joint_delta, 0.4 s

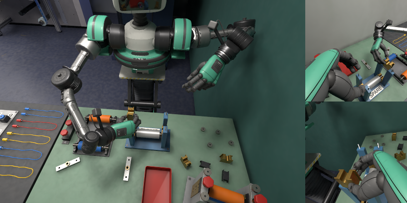R joints 76 22 -76 63 137 -99 -26, 391 -19 247, -83 -3 -55, -2 100 -1, 21, tips 15 30 124, 24 66 125, 7 66 125, -10 43 56, -22 41 51. L joints 60 103 -32 128 132 -61 25, 331 216 424, -16 -54 -82, -95 30 -1, 38, tips 15 -21 124, 24 -73 125, 6 -73 125, -10 -41 66, -22 -39 59. Torso joints 360. Base. Camera 775 98 849, -62 -3 -78, -6 100 1

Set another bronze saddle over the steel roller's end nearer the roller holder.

R490501502488504500499485t505530488i498483494m499485494r500500500l500500500 L500501500501501500500501t500500500i500500500r500500500l500500500 B500500500
